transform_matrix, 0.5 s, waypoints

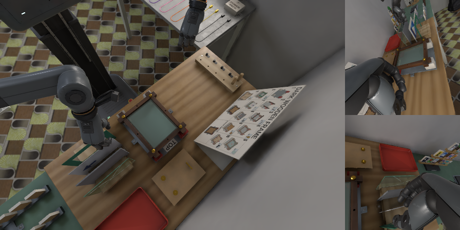R 571 -126 216, -14 15 -98, 71 -67 -21, 27, tips 17 25 124, 25 69 125, 6 68 124, -13 40 66. L 478 347 246, -1 0 -100, -51 86 0, 0, tips 15 -42 106, 24 -51 108, 6 -44 69, -13 -41 62. Base. Camera 817 -63 805, -22 26 -94, 68 74 4
right matrix: 0.687 0.713 -0.143 0.571 0.727 -0.670 0.152 -0.126 0.012 -0.209 -0.978 0.216; gripper: 0.027; thumb: 0.017 0.025 0.124; index: 0.025 0.069 0.125; middle: 0.006 0.068 0.124; ring: -0.013 0.040 0.066
left matrix: -0.858 -0.514 -0.011 0.478 -0.514 0.858 -0.004 0.347 0.011 0.002 -1.000 0.246; gripper: 0.000; thumb: 0.015 -0.042 0.106; index: 0.024 -0.051 0.108; middle: 0.006 -0.044 0.069; ring: -0.013 -0.041 0.062
base: 0.000 0.000 0.000

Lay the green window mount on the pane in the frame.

right matrix: 0.215 0.975 -0.052 0.546 0.977 -0.214 0.021 -0.199 0.009 -0.056 -0.998 0.201; thumb: 0.016 0.026 0.124; index: 0.026 0.068 0.125; middle: 0.006 0.069 0.124
left matrix: -0.858 -0.514 -0.010 0.478 -0.514 0.858 -0.003 0.347 0.010 0.003 -1.000 0.246; thumb: 0.016 -0.042 0.106; index: 0.024 -0.049 0.107
